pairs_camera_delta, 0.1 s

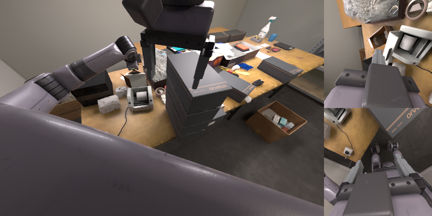R 25 -72 247, 0 61 79, 95 25 -19, 94. L -156 -244 621, -9 -6 99, 12 99 7, 0. Camera 623, 0 -61 -79

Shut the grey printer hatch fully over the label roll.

R: position x=+0 y=+0 z=+0 | L: position x=-2 y=+3 z=+25 rotation rx=+0.5 ry=+0.3 rz=+0.4 grip=+1
